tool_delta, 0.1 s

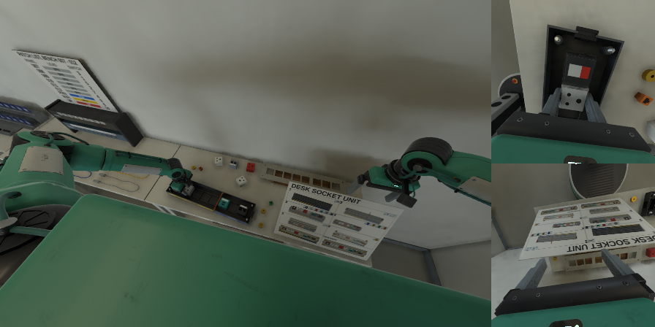R 418 513 230, 0 100 -1, -97 0 24, 110. L -318 821 398, 1 100 -1, 35 0 94, 47. Base. Head 14 55. Camera 856, 0 82 57, 100 0 0

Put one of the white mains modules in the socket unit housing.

R500500500 L500500503500500500490 B500500500
